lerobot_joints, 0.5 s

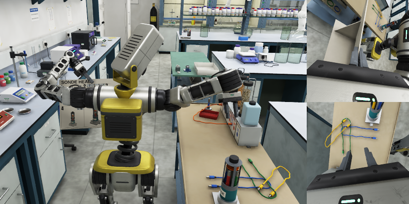R joints 44 133 -54 118 104 -98 -28, 116 -541 314, -40 -15 -91, -34 94 0, 39. L joints 76 58 -49 83 130 -109 151, 414 259 378, -25 -70 -67, -86 -15 48, 3. Torso joints 464. Base. Camera -1103 -161 886, 92 2 -38, 3 -100 2
{"right_j1.pos": 43.9, "right_j2.pos": 133.4, "right_j3.pos": -53.9, "right_j4.pos": 117.9, "right_j5.pos": 104.4, "right_j6.pos": -98.0, "right_j7.pos": -28.4, "right_grip.pos": 35, "left_j1.pos": 75.9, "left_j2.pos": 58.5, "left_j3.pos": -49.1, "left_j4.pos": 82.7, "left_j5.pos": 129.6, "left_j6.pos": -108.8, "left_j7.pos": 150.7, "left_grip.pos": 3, "t1.pos": 463.9, "forward.pos": 0.0, "left.pos": 0.0, "turn_left.pos": 0.0}

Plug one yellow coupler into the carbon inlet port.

{"right_j1.pos": 43.7, "right_j2.pos": 133.2, "right_j3.pos": -53.7, "right_j4.pos": 117.8, "right_j5.pos": 104.4, "right_j6.pos": -98.1, "right_j7.pos": -28.3, "right_grip.pos": 35, "left_j1.pos": 76.0, "left_j2.pos": 58.2, "left_j3.pos": -49.2, "left_j4.pos": 82.2, "left_j5.pos": 129.7, "left_j6.pos": -109.0, "left_j7.pos": 150.6, "left_grip.pos": 0, "t1.pos": 464.0, "forward.pos": -51.0, "left.pos": 0.6, "turn_left.pos": 0.1}
